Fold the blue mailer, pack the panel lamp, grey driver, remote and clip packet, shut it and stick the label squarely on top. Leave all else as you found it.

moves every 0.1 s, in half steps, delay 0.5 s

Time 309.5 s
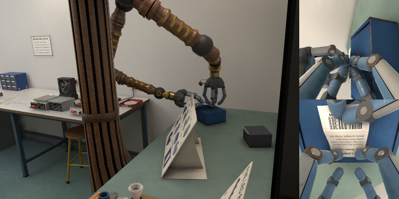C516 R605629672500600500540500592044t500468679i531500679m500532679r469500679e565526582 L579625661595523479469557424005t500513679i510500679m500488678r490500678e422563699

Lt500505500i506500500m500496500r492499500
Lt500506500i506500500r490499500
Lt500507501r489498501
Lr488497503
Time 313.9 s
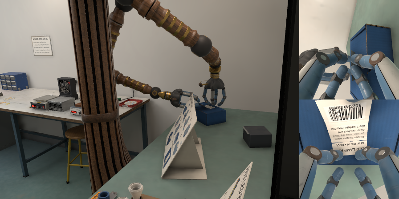C516 R605631673499600499540501592044t500468678i531500678m500532679r469500679e565526584 L572624659595523479469557424017t500519679i519500679m500482679r482500678e416560697

Ri508500503 L500500500
hold
L500500500
Ri508501504
hold
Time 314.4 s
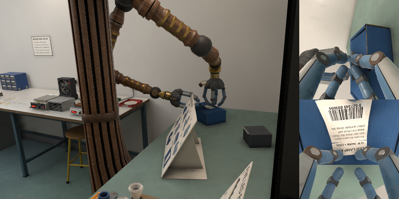C516 R605631672499600499540501592043t500468678i531500678m500532679r469500679e565526583 L572624659595523479469557424017t500519679i519500679m500482679r482500678e416560697

L492498499t500503500i503500500m500496500r496500501
L470492498t500509500i509500500m500491500r490500501
Rt500495503 L448482504500500502500t500510500i511500500m500489500r489500500
L440468527497498508500
R494512498502500496500 L440458551495496516500
R486510495505498488500t500495502i509501503 L446456570494492524500
R475508492507498483500e491516455 L456458579494490526500t500501500
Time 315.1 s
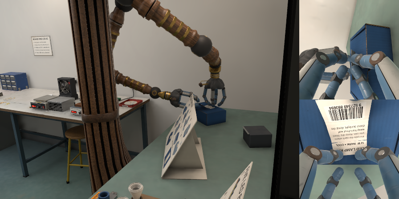C516 R605631673499600500540501592044t500468679i531500679m500532679r469500679e565526583 L571624659595523479469557424021t500520679i520500679m500480678r480500679e416560698

R465510489505500488500e491514461 L463464585494490526500
R461510487 L467472588496492526500
R461510485i508498503 L475478594496492524500
R463510485i508497503 L482480597496490522500e491488537
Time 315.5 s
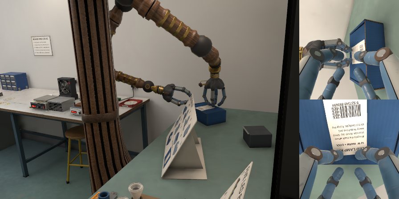C516 R605631672500600500540500592043t500469679i532500679m500532679r469500679e565526583 L560618665593529480466554423039t500529679i529500679m500471679r471500678e403553701

R463510485i507496503 L490484598498490522500e503496538
R461510483t500494502 L495490590498492520500e512502531
R461510481i506496503 L498496552499496512500
R464512479 L499498514502498504500
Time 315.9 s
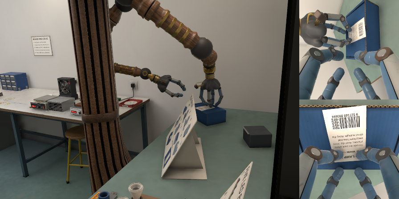C516 R600631671508600503540495592043t500469679i532503679m500532679r469500679e564529575 L551611684587547484462543418040t500530679i530500679m500470679r470500679e392545705

R464510479i506496502
R464510477t500496501
R466510479i506496502
R469510480
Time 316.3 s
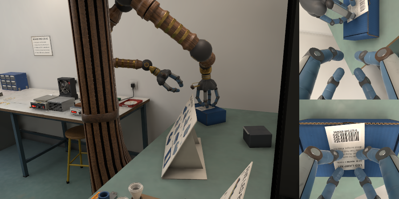C516 R592631668508600503540494592044t500468679i533502679m500532679r469500679e562531570 L548608707578561487460534415040t500530679i530500679m500470679r470499679e391542715

R477510486t500495502
Ri506496503
Ri507496503
hold
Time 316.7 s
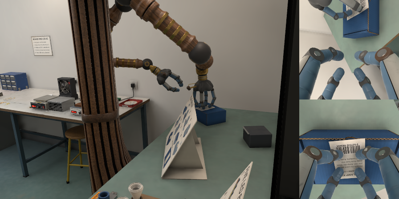C516 R586631664508600503540494592044t500468679i532501679m500532679r469500679e559533565 L548608707578562488460534415040t500530679i530500679m500470679r470500679e392543715

R494510496500500498500
hold
Ri508496503
R492510495t500491503i512496503m500504500r496500500
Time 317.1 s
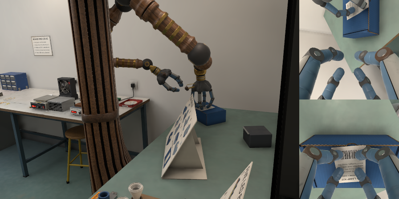C516 R583631662508600503540494592044t500468678i531500678m500532679r469500679e558534562 L548608707578562489460534415040t500530679i530500679m500470679r470500679e392543714

R485510493t500486503i518496503m500508500r492500500e498500496
R481510490t500484503i519496503
R485510491t500484503i519498503
R490508493t500486502i516499503
R494488496t500488502i513500502r498500500
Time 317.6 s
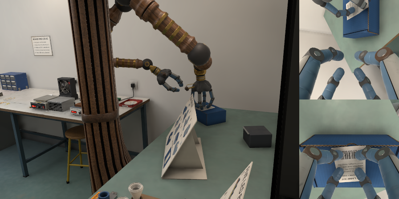C516 R583631662508600503540494592044t500468678i531500678m500532679r469500679e558534562 L548608707578562489460534415040t500530679i530500679m500470679r470500679e392543714

R497462492t500492502i509501502r498500500
R504434476t500506499i493502498m500496499r503500499
R510422453t500514496i483503495m500492497r508500497e516468445
R518432427t500509498i491502498m500501500r499500500e510464427
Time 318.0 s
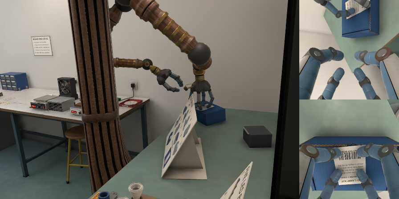C516 R582631662508600503540494592058t500461679i541497679m500539679r462500679e558534561 L548608707578562489460534415040t500530679i530500679m500470679r470500679e392543714

R523448410t500502500i499501500m500502501r498500501e498468416
R526464400t500499501i500500502m500505502r495500502e489472411
R528478396i499500501e485474413
R528486394e479474414
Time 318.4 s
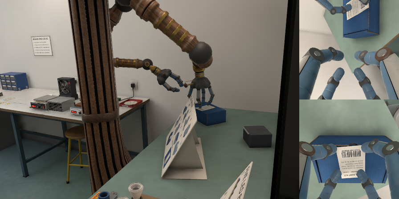C516 R581625660508600503540494592070t500450681i552498681m500539679r460500679e559532557 L549608707578562488460534415040t500530679i530500679m500470679r470500679e392543714

R523494406e478476426
R514496445
R501498482
hold
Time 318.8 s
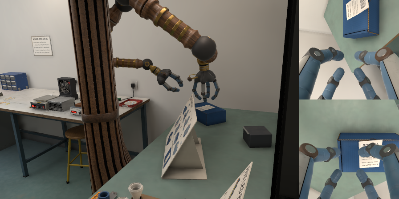C516 R586611641509600503540493592058t500460679i542500679m500538679r462500679e559525538 L548608707578562488460534415040t500530679i530500679m500470679r470500679e392543714

hold
hold
hold
R500500500
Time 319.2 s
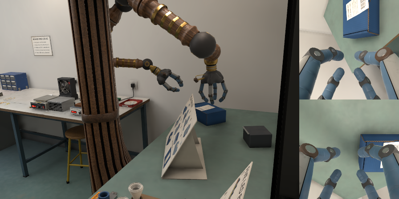C516 R592609623509600504540493592059t500460679i540500679m500539679r460500679e554520523 L549608707578562489460534415040t500530679i530500679m500470679r470500679e392543714

R500500502
R498500502
hold
hold
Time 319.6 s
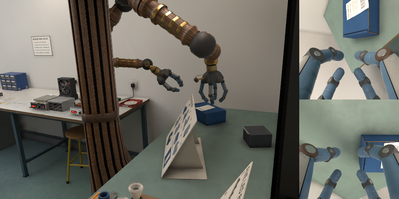C516 R592609623508600503540494592059t500460679i540500679m500539679r460500679e554520523 L549608707578562489460534415040t500530679i530500679m500470679r470500679e392543714

hold
hold
hold
hold
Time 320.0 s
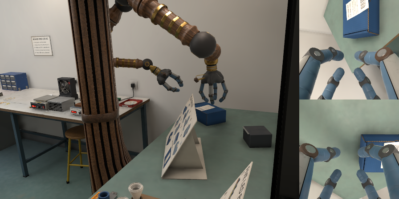C516 R592609623508600503540494592059t500460679i540500679m500539679r460500679e554520524 L549608707578562489460534415040t500530679i530500679m500470679r470500679e392543714

hold
hold
hold
hold
